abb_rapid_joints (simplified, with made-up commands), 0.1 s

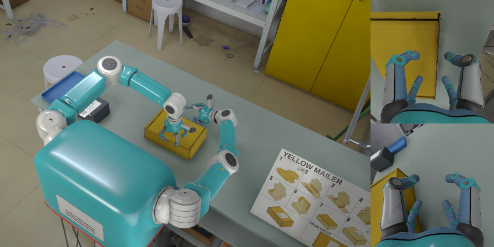R joints 70 16 -46 36 -62 59 -99, 633 17 852, 9 89 -44, 29 -45 -84, 70, tips 0 -41 123, 42 0 123, 0 42 123, -42 0 123. L joints 102 25 -84 93 -85 79 -44, 421 -14 897, 8 0 -100, -67 -74 -5, 64, tips 0 39 123, 40 0 123, 0 -38 123, -39 0 123. Torso joints 366. Base. Camera -456 -499 2072, 61 30 -73, 53 -85 9
T_ROB_R: MoveAbsJ [70.0,16.0,-45.6,35.5,-62.0,59.4,-98.5], v10, fine, tool0;
T_ROB_R: g_MoveTo 69.6;
T_ROB_R: Set_thumb [0.0,-41.5,123.4];
T_ROB_R: Set_index [41.7,0.0,123.2];
T_ROB_R: Set_middle [0.0,41.5,123.4];
T_ROB_R: Set_ring [-41.7,0.0,123.0];
T_ROB_L: MoveAbsJ [102.0,25.2,-83.7,93.5,-84.6,79.5,-44.1], v10, fine, tool0;
T_ROB_L: g_MoveTo 64.4;
T_ROB_L: Set_thumb [0.0,39.4,123.4];
T_ROB_L: Set_index [39.8,0.0,123.3];
T_ROB_L: Set_middle [0.0,-38.5,123.3];
T_ROB_L: Set_ring [-39.4,0.0,123.0];
Set_torso [365.7];
Set_base [0.0,0.0,0.0];

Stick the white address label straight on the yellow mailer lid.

T_ROB_R: MoveAbsJ [70.1,16.0,-45.6,35.4,-62.0,59.5,-98.6], v10, fine, tool0;
T_ROB_R: g_MoveTo 69.2;
T_ROB_R: Set_thumb [0.0,-41.4,123.2];
T_ROB_R: Set_index [41.9,0.0,123.1];
T_ROB_R: Set_middle [0.0,41.6,123.3];
T_ROB_R: Set_ring [-41.7,0.0,123.8];
T_ROB_L: MoveAbsJ [103.9,26.1,-81.9,93.3,-82.4,81.5,-44.8], v200, fine, tool0;
T_ROB_L: g_MoveTo 65.1;
T_ROB_L: Set_index [39.4,0.0,123.2];
T_ROB_L: Set_middle [0.0,-39.5,123.3];
T_ROB_L: Set_ring [-40.2,0.0,123.1];
